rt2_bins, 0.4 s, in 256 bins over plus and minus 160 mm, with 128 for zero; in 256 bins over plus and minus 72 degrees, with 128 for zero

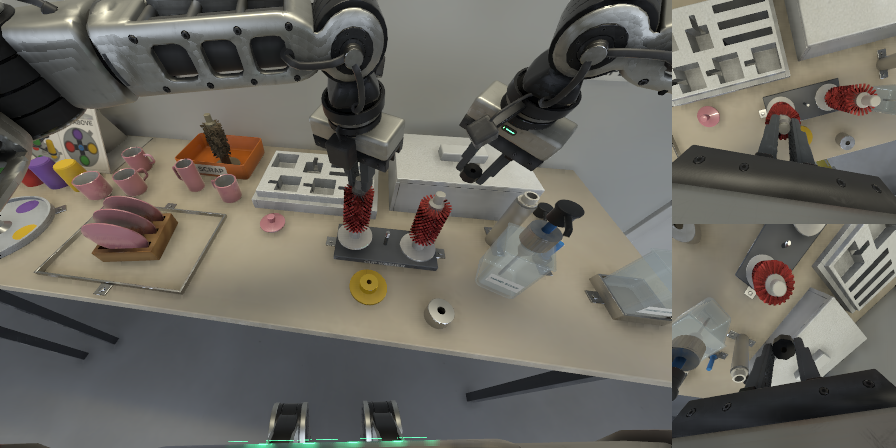R 441 -236 186, 31 -1 -95, 68 70 21, 29. L 425 -46 179, 21 -15 -97, -58 -81 0, 14. Base. Head -1 50. Camera 117 -1 434, 64 -1 -76, -2 -100 0

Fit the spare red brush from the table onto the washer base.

0 128 128 128 128 128 128 221 128 128 116 128 128 128 255 128 128 128 128 128
